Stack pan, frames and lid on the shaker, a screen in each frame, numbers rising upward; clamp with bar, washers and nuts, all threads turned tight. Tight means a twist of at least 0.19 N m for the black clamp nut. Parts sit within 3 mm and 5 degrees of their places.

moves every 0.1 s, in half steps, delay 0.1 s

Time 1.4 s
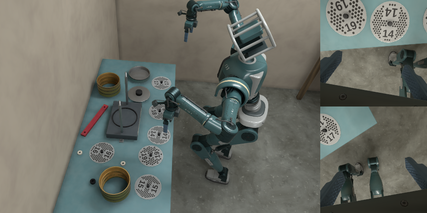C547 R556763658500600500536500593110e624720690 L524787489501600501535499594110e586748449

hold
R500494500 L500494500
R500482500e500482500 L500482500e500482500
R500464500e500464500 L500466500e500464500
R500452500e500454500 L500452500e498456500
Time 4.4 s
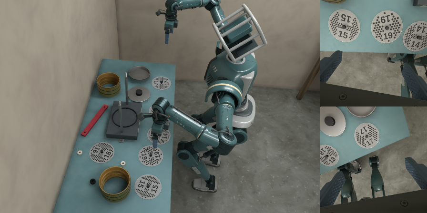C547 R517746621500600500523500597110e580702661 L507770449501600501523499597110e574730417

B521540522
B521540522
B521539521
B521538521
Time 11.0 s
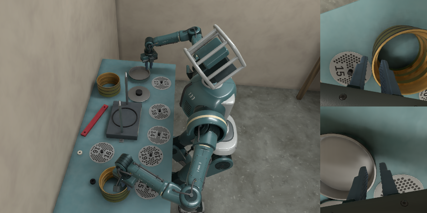C547 R492822641500600500589500545022e563744637 L474808407501600501416500554023e540758372

R500498500
R500502502500500500493 L500502502500500500493
R500514502 L499516504
R500528502502500498500 L499530504
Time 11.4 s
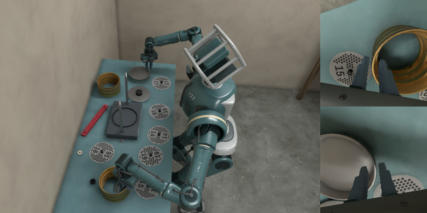C547 R492823642500600500589500545015e563744637 L474809408501600501416500554016e540758372

R500532502 L498532502498500502500
R498528500 L500528500
R500518500 L500518500
R500508500 L500508498
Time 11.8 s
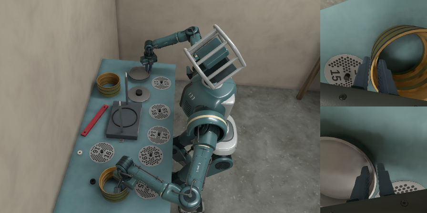C547 R492829642501600500589499545015e560744637 L474815408500600500416500554016e540759372

Re502506502 L500504500
hold
hold
R500500498500500502484 L500498500500500500484
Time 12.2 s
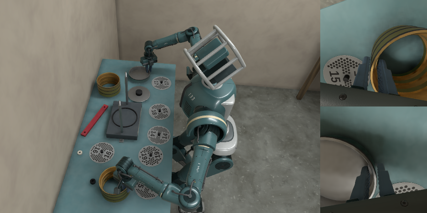C547 R492829642501600500589499545015e560744637 L473815408500600500416500554016e540760372

hold
R500500500
hold
R500498500
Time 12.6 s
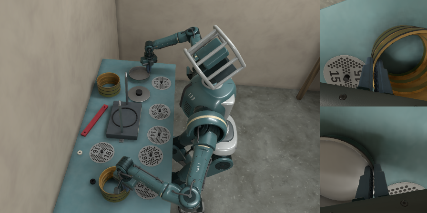C547 R492829642500600501589500545004e561745637 L473815408500600500416500554005e540760372

R500486498
R503472492
R506458469
R513452444
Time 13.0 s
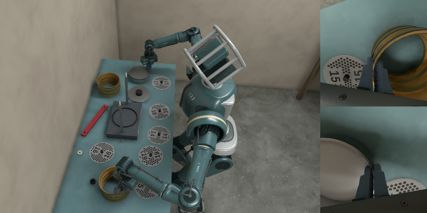C547 R493825639501600501589499545004e564745637 L473815408500600500416500554005e540760372

R516454421
R518462407
R517474399
R512482395
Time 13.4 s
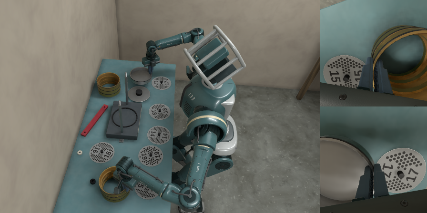C547 R496817620500600501589499545004e568746637 L473815408500600500416500554005e540760372

R512488393
R512490391
R512492391
R512492393
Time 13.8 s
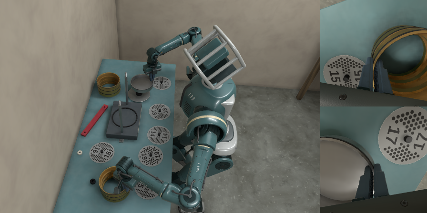C547 R499814597501600501589499545004e560744637 L473815408500600500416500554005e540760372

R514490395
R516488393
R514486393
R510486394e407472468
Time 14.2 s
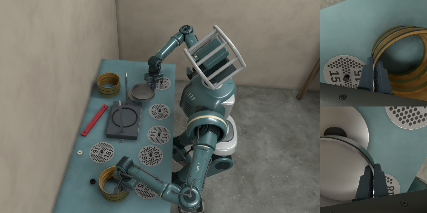C547 R502813578501600501589499545004e550741635 L473815408500600500416500554005e540760372

R504486395e399472457
R492486394e394474444
R476490398e396480433
R455492405496500503500e407484428
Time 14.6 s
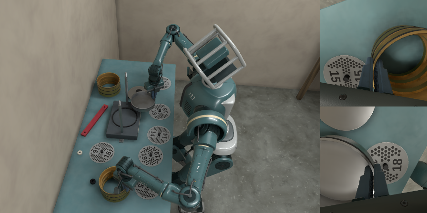C547 R502810555501600501589498545004e528735625 L473815408500600500416500554005e540759373

R435496420
R419502436
R413510453
R417516467
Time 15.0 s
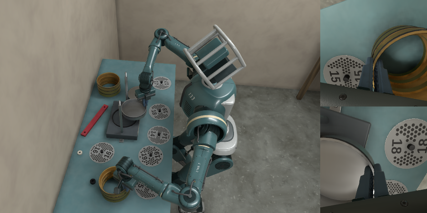C547 R485811538501600500589499545004e507734607 L473815408500600500416500554005e540760372

R437520480
R460522491
R482514498
R494504501
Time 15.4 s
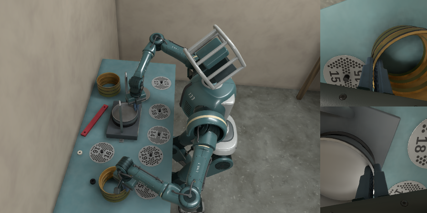C547 R476815535501600500589499545004e503737602 L473815408500600500416500554005e540760372

hold
hold
hold
R499506504
R497512506
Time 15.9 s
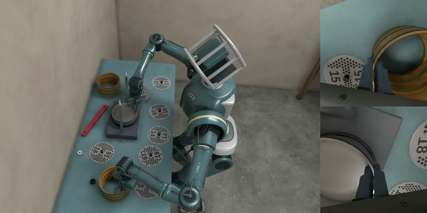C547 R476815535500600500589500545004e503737602 L473815408500600500416500554005e540760372

R499514504
R500512500
R500508500
R500504500
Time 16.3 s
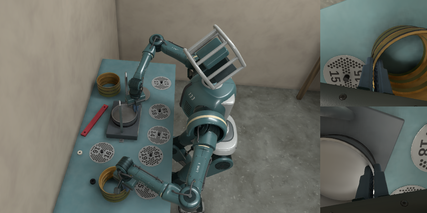C547 R476818536500600500589500545004e503739602 L473815408500600500416500554005e540760372

hold
R500502500500500500512
hold
hold
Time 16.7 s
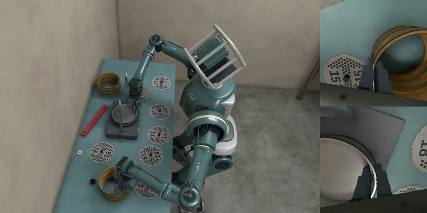C547 R476819536500600500589500545016e503739602 L473815408500600500416500554005e540760372

hold
R500498500 L500498500
R500484500 L500486500
R500468502500500500507e504478503 L501474504
R508462513 L507468523
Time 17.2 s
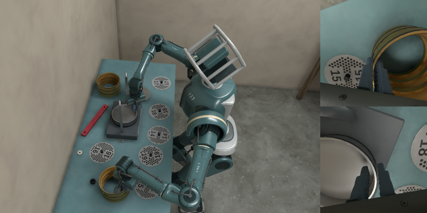C547 R476815536500600500589500545020e504737602 L474813408500600500416500554005e540759373

R516464530 L516472546
R528468557 L526478575
R535470580 L531482595
R532472599 L534486604
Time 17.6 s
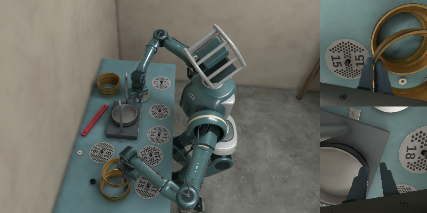C547 R481808547500600500589500545023e513734613 L479808423500600500416500554005e536762374

R520474606 L537490606
R496480605e574498557 L537492606e446532536
R469484599e553498535 L537492606e439518539
R442486591 L535492606e429500544
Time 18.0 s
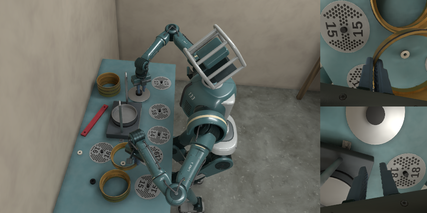C547 R482804567500600499589500545023e526733624 L485806442500600499416500554005e528767380

R427488585 L535492608e424490549
R420488581 L535492606504500499500e423478557
R418488578 L537492606e422476567
R417492576 L537490606e422474579
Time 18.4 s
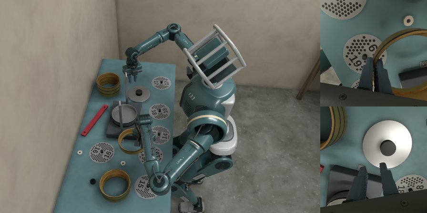C547 R466801585501600499589500545023e528734626 L493805465500600500416501555005e511766391

R417500576 L533490607e426478593
R421514569 L523490608e434488606
R427526558 L513492611e442486611
R447534538 L495494610e452474607
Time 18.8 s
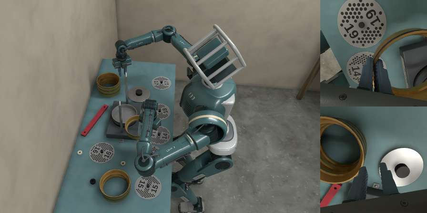C547 R449802600501600499589500545023e521735621 L499803487501600500416501555005e495762410

R470534518 L474494604
R489524506 L450498592
L428502580
L416508562
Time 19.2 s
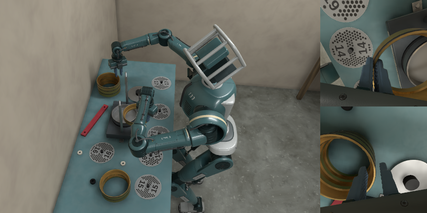C547 R443808604500600500589500545023e516738617 L492803508501600499416501555005e487758432

L414512548
R500500500 L433518529
L456520516
L478514505500502502500
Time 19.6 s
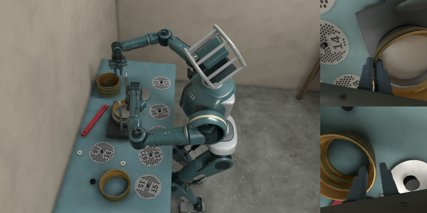C547 R443808604500600500589500545023e516738617 L477807518501600500416501555005e486759443

L492504499
L498500498500500502500
hold
R500502500500500500493
R500514500 L498506500
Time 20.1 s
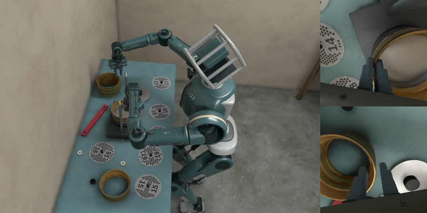C547 R443808604500600500589500545023e516738617 L476808518500600500416501555005e486759444

R500526500 L498512500
R500530500 L498514502
R500524500 L500512502
R498516500 L500508500
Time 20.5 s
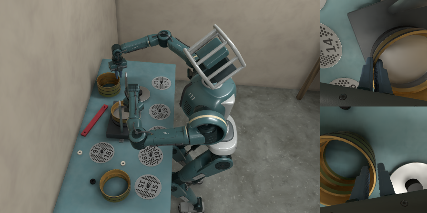C547 R443814604500600500589500545016e515741616 L475810518500600500416501555005e486760444

R500512500 L500506500
L500502500
R500502500
hold
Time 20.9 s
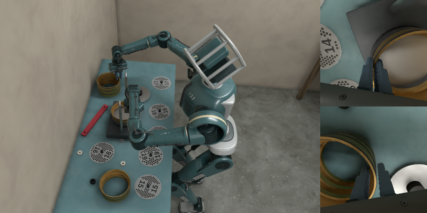C547 R443815604500600500589500545016e515741616 L475811518500600500416500555005e486761444

hold
R500500498500500500484 L500500500500500500512
hold
hold
hold
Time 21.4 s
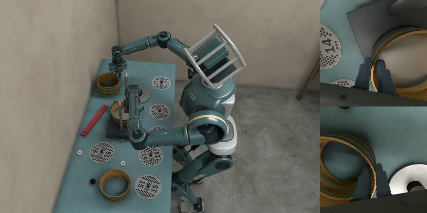C547 R443815604500600500589500545005e515741616 L475811518500600500416500555017e486761444

L500498500
L500486500
L502472500500500500515e496478499
L510464497498506500500
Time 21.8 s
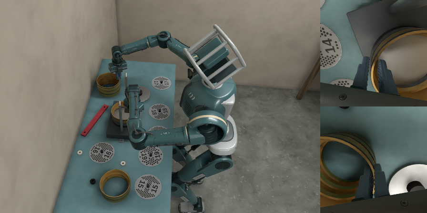C547 R443815604500600500589500545005e515741616 L475809518500600500416500555017e486759443

L523464491496512503500
L548478483495518505500
L571496474493522507500
L583522469491528507500
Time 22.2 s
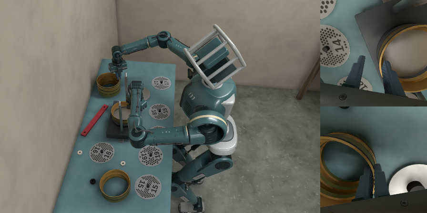C547 R443815604500600500589500545005e515741616 L481803516498600498421500561032e486756442

L585544468491530507500
L585556468491532507500
L583560471491532507500
L573562474493530509500e505524509
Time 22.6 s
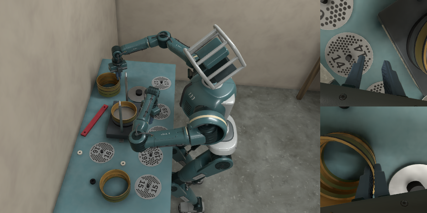C547 R443815604500600500589500545005e515741616 L499811510491599493436500577032e486760440

L564562477493526509500e503522510
L542552484495520507500
L523540493497514504500
L508522497
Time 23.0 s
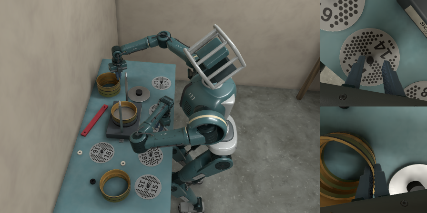C547 R443815604500600500589500545005e515741616 L512823505483598491452500588032e488765442

L502508500500502500500
hold
hold
L500514500500500498494
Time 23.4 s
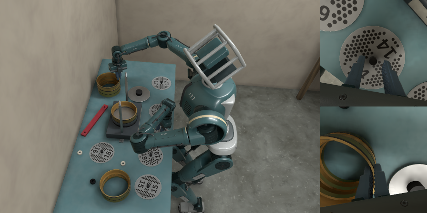C547 R443815604500600500589500545005e515741616 L513826504482598491455500589032e488766443

L500526500
L500528498500500498500
L498522500
L500516500
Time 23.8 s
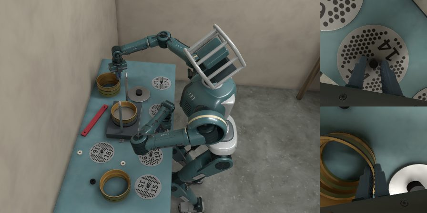C547 R443815604500600500589500545005e515741616 L513832504483598491455501589026e489769442

L500508500
L500502500
hold
L500500500500500500474
hold
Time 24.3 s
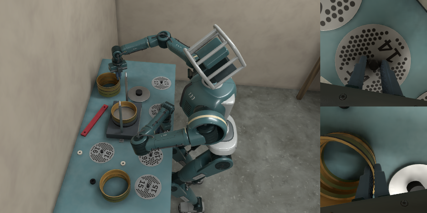C547 R443815604500600500589500545005e515741616 L513833504483598491455501589026e489770442

hold
hold
L500498500
L498488500
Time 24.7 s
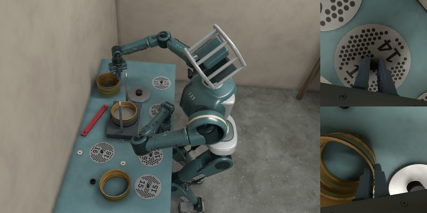C547 R443815604500600500589500545005e515741616 L513833504483598491455501589014e489770442

L496472503
L487450506
L475432511e488460504
L464420515e486448504
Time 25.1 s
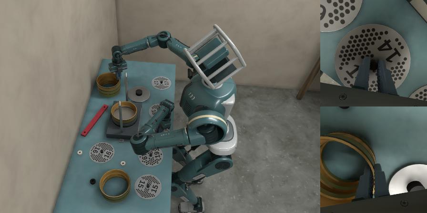C547 R443815604500600500589500545005e515741616 L511825505483598491455501589014e487765442

L456416520e486444504
L449418523e489444508
L445422526e491430511
L437436529e493432509
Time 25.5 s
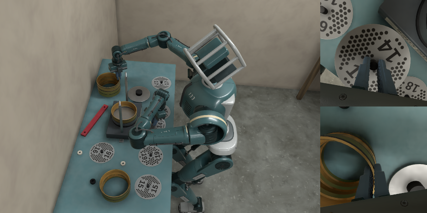C547 R443815604500600500589500545005e515741616 L503810509483598491455501589014e486756443

L428454532500500502500
L418476535
L410488538
L409500541
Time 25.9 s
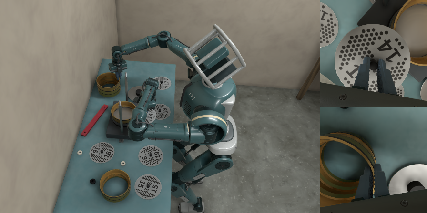C547 R443815604500600500589500545005e515741616 L487800516483598490455501589014e485746446

L409506541
L414514538
L424520533
L445524524
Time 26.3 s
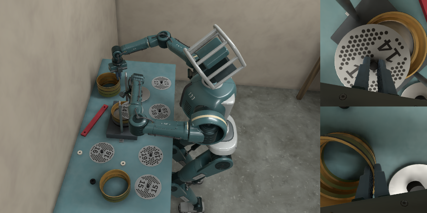C547 R443815604500600500589500545005e515741616 L466801525483598490455501589014e485747456

L468524514
L487516506
hold
hold
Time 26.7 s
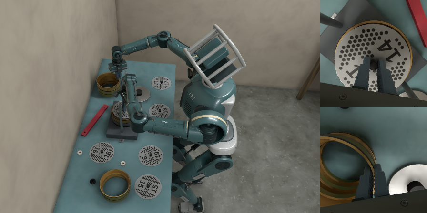C547 R443815604500600500589500545005e515741616 L460805528482598490455500589014e486748459

hold
L498516502e501500504
L498532502
L498534502
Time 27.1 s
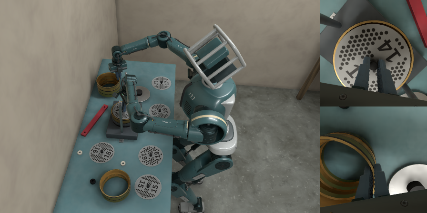C547 R443815604500600500589500545005e515741616 L460808528482598490455500589014e486749459

L500528500
L500520500
L500512500
L500506500
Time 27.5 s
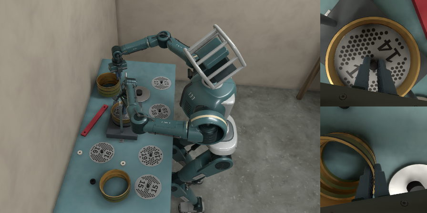C547 R443815604500600500589500545005e515741616 L460812528482598491455500589014e486751459

L500502500500500500512
hold
hold
hold
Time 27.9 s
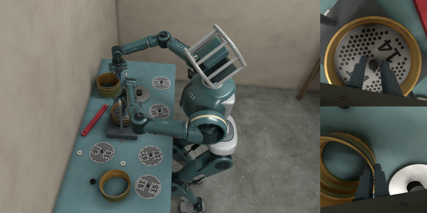C547 R443815604500600500589500545005e515741616 L460813528482598491455500589026e486752460

R500498500 L500498498
R500486500 L498486498
R499472496 L500470498500500500506
R497460478 L505462495
R494456454 L512462484
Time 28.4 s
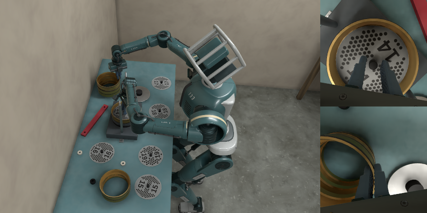C547 R443812603501600501589499545005e515739616 L460809528482598491455500589032e486749459

R490458429 L525470460502502498500
R487462407 L538478438503504496500e492486424
R490468394 L550486419503504496500
R489472392 L556490410501504496500
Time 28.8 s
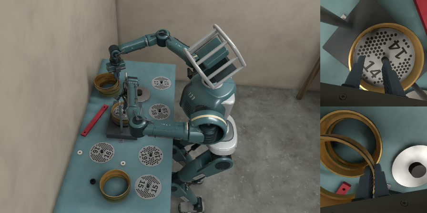C547 R441804587501600501589499545005e510736610 L466803518483598493457500590032e485747444

R489478392e463482452 L556496404501504494500
R485482391 L551502402501504494500
R487484389 L549510401501504494500
R493484390 L545516399501506494500
